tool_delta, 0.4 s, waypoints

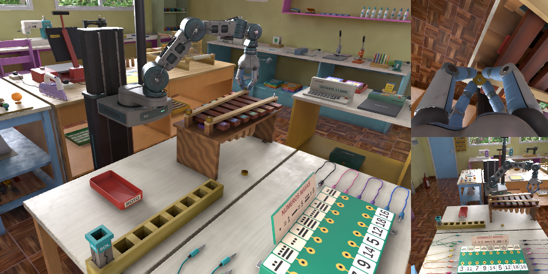R 225 387 1411, 0 100 0, -87 0 -50, 22, tips 0 -21 156, 20 0 157, 0 20 156, -20 0 156. Base. Camera 642, 2 44 90, 100 -5 0

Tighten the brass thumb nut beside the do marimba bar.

R501500499500500501505t500497500i503500500m500504500r496500500 B500500500
